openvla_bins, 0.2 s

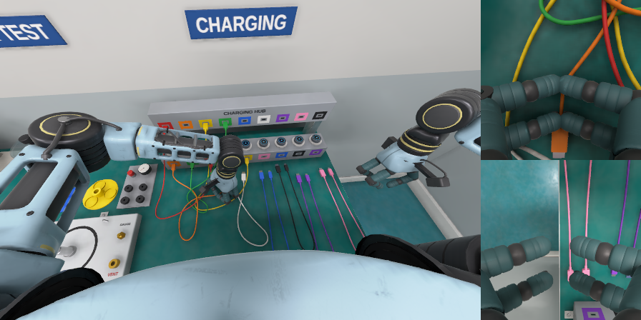R 380 65 447, 2 69 72, -99 9 -5, 14, tips 19 -15 109, 19 15 109, -19 15 109, -19 -15 109. L -70 121 577, -20 64 74, -69 -63 36, 0, tips 19 5 111, 19 -6 112, -19 -6 108, -19 6 109. Base. Head -6 57. Camera 1332, 0 -54 -84

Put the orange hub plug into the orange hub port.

128 128 128 128 128 128 32 128 128 128 128 128 128 128 128 128 128 128 128 128 127 127 128 128 128 0 128 128 128 128 128 128 128 128 128 128 128 128 128 128 128 128 128
